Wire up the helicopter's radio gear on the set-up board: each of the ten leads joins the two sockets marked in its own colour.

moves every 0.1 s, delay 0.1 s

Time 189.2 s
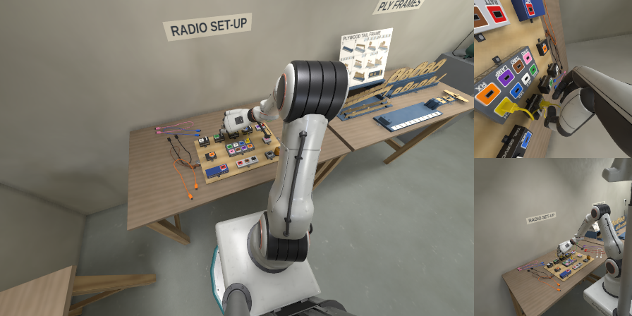C554 R491659421477574563406500465008t524545655i525588657m509562605r486559591l469557582e533540319

R505478488i500499500r500499502l501500502
R502478496l500499502
R501479500r500499501
R501480500l501499501
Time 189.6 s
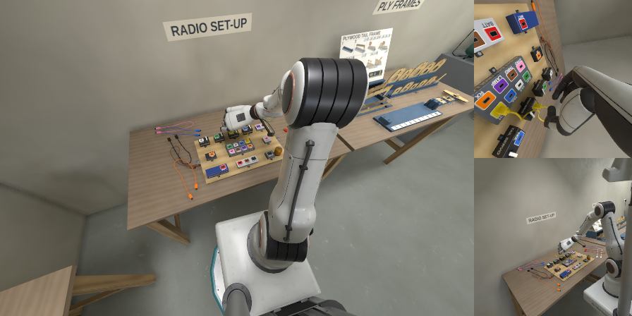C554 R493648417477574563406500465008t524546655i525588657m509562605r486558593l469556584e533535310

R501488499
hold
hold
hold
B501494500
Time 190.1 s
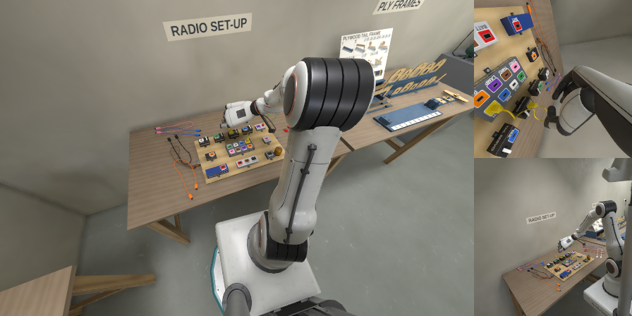C554 R493645417477575562406500465008t524546655i525588657m509562605r486557594l470555585e533535308

B503485500
R502499500 B506473500
B509463500
B510455500
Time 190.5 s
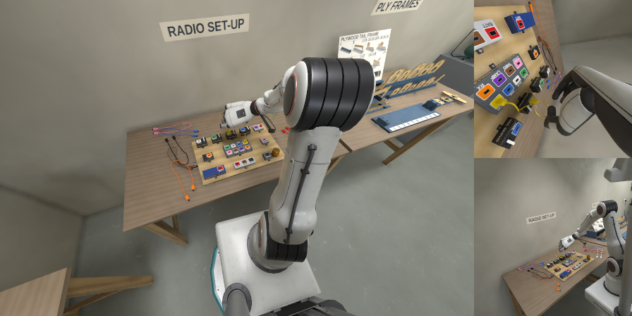C554 R493645418477574563406500465008t524546655i525588657m509562605r486557594l470555585e534535308

B512448500
B513442500
B514438500
B514436500
